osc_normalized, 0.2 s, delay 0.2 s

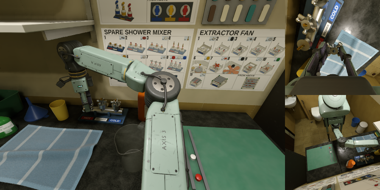R 655 355 143, -1 -1 -100, -85 -52 1, 37. Base. Head 10 32. Camera 244 16 491, 83 15 -53, 18 -98 0

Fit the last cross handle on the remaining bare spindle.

[0.202, 0.111, 0.032, -0.006, 0.000, 0.153, 0.50, 0.000, 0.000, 0.000, 0.000, 0.000]
